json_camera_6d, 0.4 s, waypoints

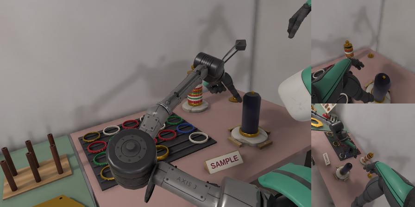R 457 -200 692, 10 91 41, -81 -17 56, 96, tips 15 -12 123, 21 106 124, 4 106 125, -13 107 122, -28 104 102. L 259 -38 818, 63 63 45, 17 45 -87, 85, tips 15 3 124, 24 -97 125, 6 -97 126, -10 -41 66, -21 -39 59. Base. Camera 507, -9 -91 -41
{"right": {"position": [0.457, -0.200, 0.692], "rotation": [-0.578, 0.385, -0.719, -0.810, -0.166, 0.562], "gripper": 0.096, "thumb": [0.015, -0.012, 0.123], "index": [0.021, 0.106, 0.124], "middle": [0.004, 0.106, 0.125], "ring": [-0.013, 0.107, 0.122], "little": [-0.028, 0.104, 0.102]}, "left": {"position": [0.259, -0.038, 0.818], "rotation": [0.754, -0.631, -0.182, 0.169, 0.454, -0.875], "gripper": 0.085, "thumb": [0.015, 0.003, 0.124], "index": [0.024, -0.097, 0.125], "middle": [0.006, -0.097, 0.126], "ring": [-0.010, -0.041, 0.066], "little": [-0.021, -0.039, 0.059]}, "base": [0.000, 0.000, 0.000]}

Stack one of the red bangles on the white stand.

{"right": {"position": [0.457, -0.200, 0.692], "rotation": [-0.578, 0.386, -0.719, -0.810, -0.167, 0.562], "gripper": 0.096, "thumb": [0.015, -0.012, 0.123], "index": [0.021, 0.106, 0.124], "middle": [0.004, 0.106, 0.125], "ring": [-0.013, 0.107, 0.122], "little": [-0.028, 0.104, 0.102]}, "left": {"position": [0.140, 0.023, 0.863], "rotation": [0.648, -0.750, 0.132, 0.566, 0.358, -0.742], "gripper": 0.086, "thumb": [0.015, 0.003, 0.124], "index": [0.024, -0.097, 0.125], "middle": [0.006, -0.097, 0.126], "ring": [-0.010, -0.041, 0.066], "little": [-0.021, -0.039, 0.059]}, "base": [0.000, 0.000, 0.000]}
